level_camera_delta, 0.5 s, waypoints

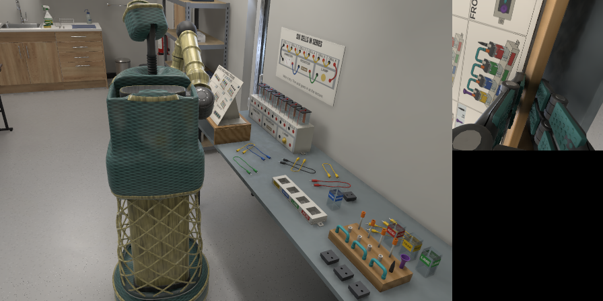R -106 847 2107, 91 26 34, -24 97 -9, 19. Base. Camera 957, 2 46 89, 100 -5 0

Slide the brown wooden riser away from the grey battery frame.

R464499487499499501531 B500500500
